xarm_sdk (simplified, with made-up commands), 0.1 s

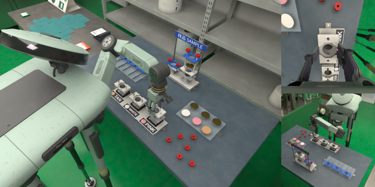R 447 -228 111, 0 0 -100, -98 21 0, 53. Base. Camera -110 -538 899, 55 40 -73, 59 -81 0
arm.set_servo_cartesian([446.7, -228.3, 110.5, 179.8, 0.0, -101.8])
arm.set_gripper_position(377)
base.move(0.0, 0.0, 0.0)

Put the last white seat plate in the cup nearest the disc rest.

arm.set_servo_cartesian([446.7, -228.3, 105.5, 179.8, 0.0, -101.8])
arm.set_gripper_position(323)
